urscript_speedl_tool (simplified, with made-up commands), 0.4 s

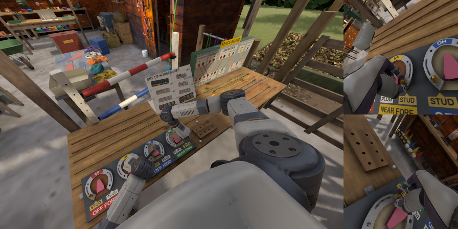R 75 661 389, 0 100 0, 89 0 -45, 5, tips 15 32 125, 16 61 126, 6 44 74, -10 41 66, -22 40 59. L -187 660 211, 1 100 1, 84 0 -54, 5, tips 14 -32 125, 16 -61 127, 7 -43 74, -10 -40 66, -22 -39 60. Base. Camera 1574, 0 75 67, 100 0 0

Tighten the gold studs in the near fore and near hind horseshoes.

right: speedl(in_tool([-0.001, -0.001, -0.001, 0.00, -0.01, -0.03]), a=5)
right: rq_move(255)
right: set_thumb([0.002, 0.035, -0.013])
right: set_index([0.005, -0.032, -0.013])
right: set_middle([0.001, 0.002, -0.006])
right: set_ring([0.000, 0.000, -0.005])
right: set_little([0.002, 0.000, -0.004])
left: speedl(in_tool([0.000, 0.001, 0.001, 0.00, -0.01, -0.02]), a=5)
left: rq_move(255)
left: set_thumb([0.005, -0.032, -0.013])
left: set_index([0.006, 0.030, -0.013])
left: set_middle([0.000, 0.000, -0.007])
left: set_ring([0.000, 0.000, -0.007])
left: set_little([0.002, 0.000, -0.008])
set_base([0.000, 0.000, 0.000])
